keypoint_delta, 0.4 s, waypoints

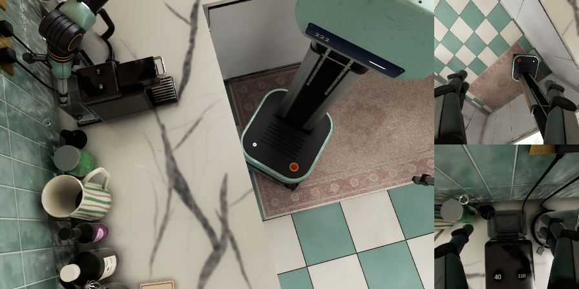R -452 875 402, -43 90 -9, -24 -1 97, 115, tips 0 -67 145, 12 66 147, -12 66 147. L 484 702 58, 0 100 0, -86 0 51, 126, tips 0 75 145, 12 -74 147, -12 -74 147. Camera 1996, -1 97 24, 100 1 0

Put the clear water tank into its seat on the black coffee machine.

R506458501501500499501500499t500500500i500500500m500500500 L500500500
